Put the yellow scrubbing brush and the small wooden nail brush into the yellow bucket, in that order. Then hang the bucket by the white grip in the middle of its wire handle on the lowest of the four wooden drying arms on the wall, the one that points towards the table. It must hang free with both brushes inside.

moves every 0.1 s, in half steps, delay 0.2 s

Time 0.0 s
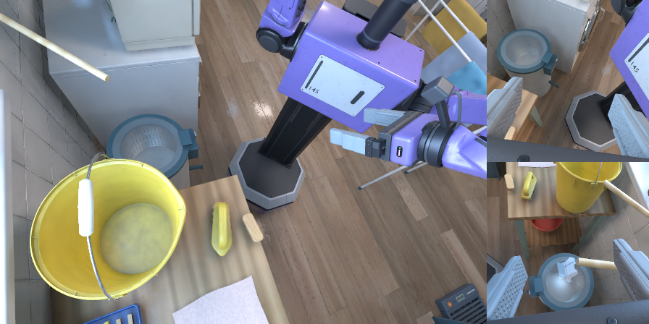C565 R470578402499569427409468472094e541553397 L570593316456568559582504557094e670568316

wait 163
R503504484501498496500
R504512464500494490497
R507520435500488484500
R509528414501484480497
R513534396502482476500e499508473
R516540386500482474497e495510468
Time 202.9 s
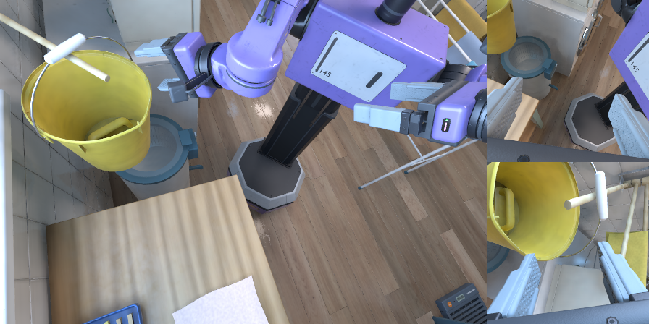C565 R473597340422553534453415526063e547535391 L570574316456568559582504557094e670550316

hold
hold
hold
hold
hold
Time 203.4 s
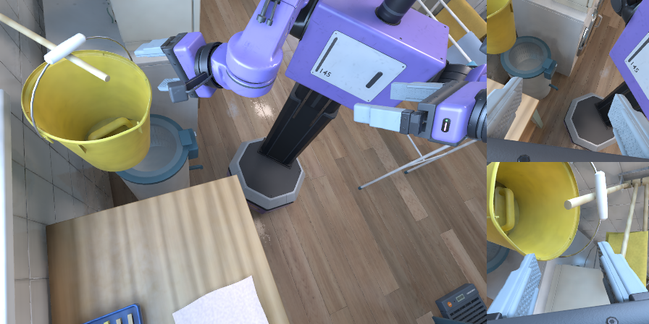C565 R473597340422553534453415526063e547535391 L570574316456568559582504557094e670550316

hold
hold
hold
hold
hold
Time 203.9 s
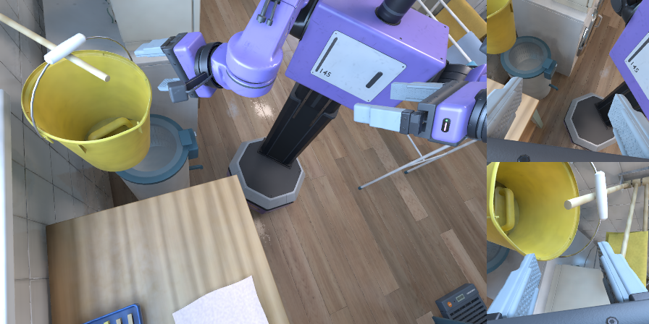C565 R473597340422553534453415526063e547535391 L570574316456568559582504557094e670550316

hold
hold
hold
hold
hold
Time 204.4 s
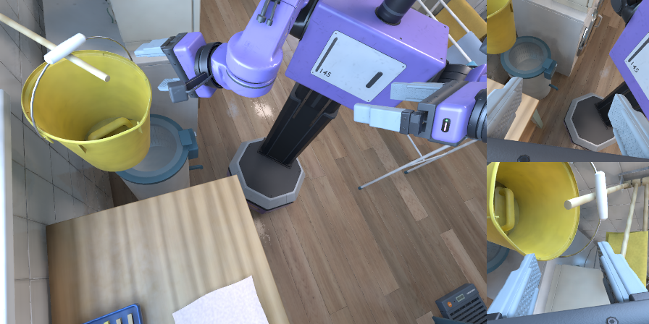C565 R473597340422553534453415526063e547535391 L570574316456568559582504557094e670550316

hold
hold
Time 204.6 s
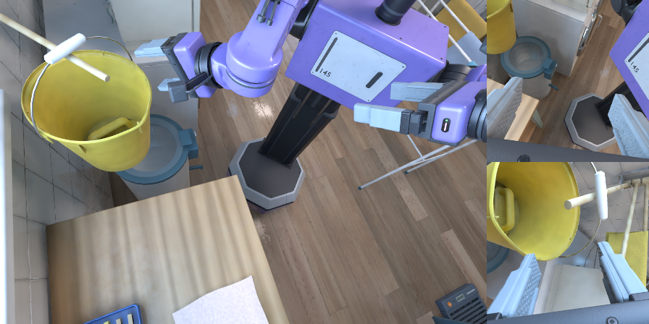C565 R473597340422553534453415526063e547535391 L570574316456568559582504557094e670550316

hold
hold
hold
hold
hold
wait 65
done
